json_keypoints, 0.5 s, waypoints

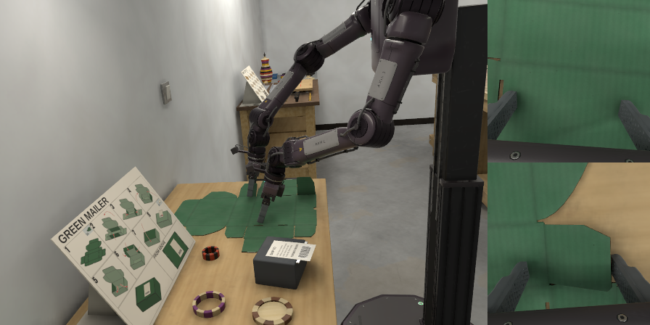R 574 -145 21, 22 8 -97, 3 -100 -7, 87. L 507 38 17, 36 0 -93, 1 -100 0, 110. Base. Camera 301 1273 639, 19 -92 -33, -98 -16 -11
{"right": {"points": [547.8, -154.3, 137.7, 572.6, -91.3, 24.9, 575.7, -198.3, 17.0]}, "left": {"points": [463.8, 38.0, 129.2, 507.5, -26.8, 17.4, 506.7, 103.2, 17.3]}, "base": [0.0, 0.0, 0.000]}

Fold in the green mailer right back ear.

{"right": {"points": [547.9, -134.2, 175.7, 572.8, -75.1, 65.0, 576.1, -162.8, 54.3]}, "left": {"points": [461.0, 40.5, 112.6, 502.6, -24.2, -0.1, 501.8, 105.8, -0.1]}}
